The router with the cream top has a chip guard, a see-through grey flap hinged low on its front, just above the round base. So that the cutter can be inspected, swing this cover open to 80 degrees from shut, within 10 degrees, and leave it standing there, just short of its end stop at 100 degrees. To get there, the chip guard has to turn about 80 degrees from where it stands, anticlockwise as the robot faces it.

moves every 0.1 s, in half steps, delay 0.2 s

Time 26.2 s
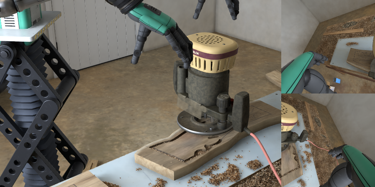C525 R507594496499600500599501485096t515488623i521606624m504606625r487607622l472604602e402560482 L554598603500600499401500515096t515512623i521394624m504394625r487393622l472396602e477588664

Rt524515503i501509496m500505499r500501500
Rt552545494i502520490m500517497r499510496l499503498
Rt558574475i505535475m500530490r498521491l496505496
Rt531589456i505532474m500538481r496525486l491512490
Rt495575457i504519483m501529481r496526482l489518483
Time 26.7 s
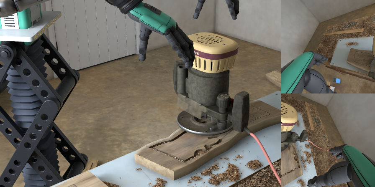C525 R507594496499600500599501485090t553513623i522617619m504617624r487612620l472605602e402560482 L554598603500600499401500515096t515512623i521394624m504394625r487393622l472396602e477588664

Rt480545473i502508491m501514488
Rt484518490i501503496r499505496l496505494
Rt491504501i501496504m500486511r500494505l499502498
Rt492493510i502485512m500435521r502466518l501486510
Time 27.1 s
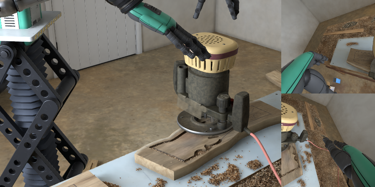C525 R507594496499600500599501485032t564598577i527641601m505650605r483641601l461620589e402560482 L554598603500600499401501515096t515512623i521394624m504394625r487393622l472396602e477588664

Rt487486515i502481514m500396491r505416506l508447513
Rt478480514i502481512m501408449r507404463l515420487
Rt480485508i501488506m500452443r505434439l514434457
Rt488492503l511471452
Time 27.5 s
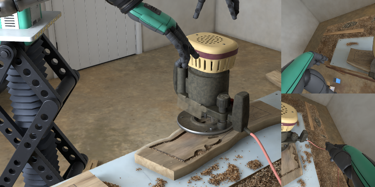C525 R507594496499600500599501485000t550591589i528621617m506564616r486580619l466586605e402560482 L554598603500600499401501515096t515512623i521394624m504394625r487393622l472396602e477588664

Rt494497500i500498500l504497473
Rt499498502m500501495r500501495
R499504504498498498500t499498501
R492522518489488494500t500498500i501503498l500500498
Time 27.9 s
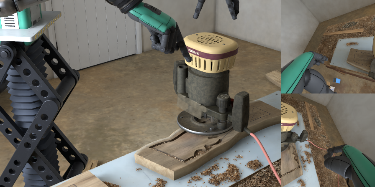C525 R507594496499600500599501485000t533580594i528608623m505539568r490537559l478537556e402560482 L554598603500600499401501515096t515512623i521394624m504394625r487393622l472396602e477588664

R484540532478478490500i501503498
R480554543473474487500m500500499
R480558551473474487500
R478560554475474487500
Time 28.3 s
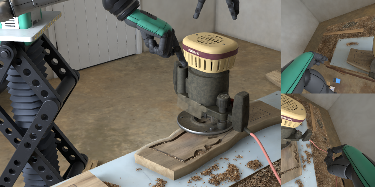C525 R505601501506599487600493498000t533578594i529607624m505540564r490537559l478537554e397563483 L554598603500600499401500515096t515512623i521394624m504394625r487393622l472396602e477588664

R480560553475472487500i500504498
R482560553475474487500
R483558555473474487500
R485558554473474487500
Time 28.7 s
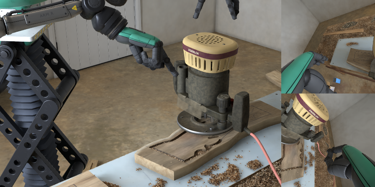C525 R501613512519594472597486519000t533578594i528606624m505540564r490537559l478537554e391570486 L554598603500600499401500515096t515512623i521394624m504394625r487393622l472396602e477588664

R487558554475474487500
R487558554475474489500
R489558553473474489500
R491556553473474487500
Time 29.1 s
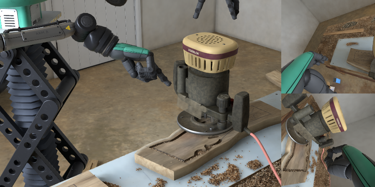C525 R499623521532586461591483538000t533578594i528606624m505540564r490537559l478537554e388576490 L554598603500600499401501515096t515512623i521394624m504394625r487393622l472396602e477588664

R493556555475472487500
R495556556475472487500
R500554557475474487500
R506554558475474487500
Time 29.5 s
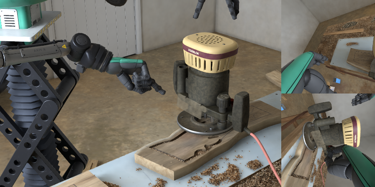C525 R498636534550573453579485560000t533578594i528606624m505540564r490537559l478537554e384587499 L554598603500600499401501515096t515512623i521394624m504394625r487393622l472396602e477588664

R512550557473474487500
R517546552473472487500
R524538544475472487500
R529526531475474489500
